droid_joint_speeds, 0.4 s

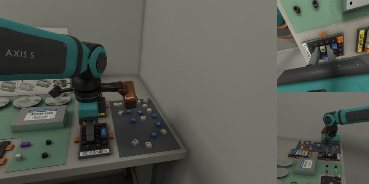R joints -18 -11 118 0 72 58, 510 148 31, 0 0 -100, 64 77 0, 24. Camera 255 -191 379, 74 51 -45, 60 -80 7

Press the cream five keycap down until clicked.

[0.02, -0.03, -0.03, 0.00, 0.07, -0.02, 0.78]
